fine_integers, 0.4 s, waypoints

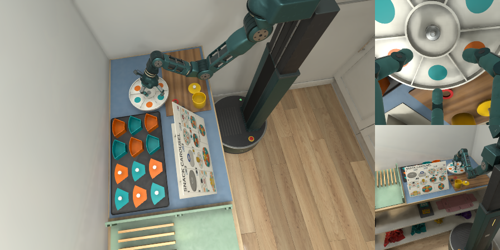R 603 5 80, 1 0 -100, -93 -37 0, 80, tips 0 -48 153, 42 24 153, -43 25 153. Base. Camera 434 668 1117, 1 -37 -93, -99 14 -6
60293,501,7972,-25988,17626,-91,8048,0,-4793,15274,4205,2428,15260,-4255,2457,15257,0,0,0

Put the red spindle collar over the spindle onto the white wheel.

50230,5739,6131,-28008,14249,-21,4818,0,-3171,15179,2824,1590,15170,-2877,1621,15167,-2,0,6
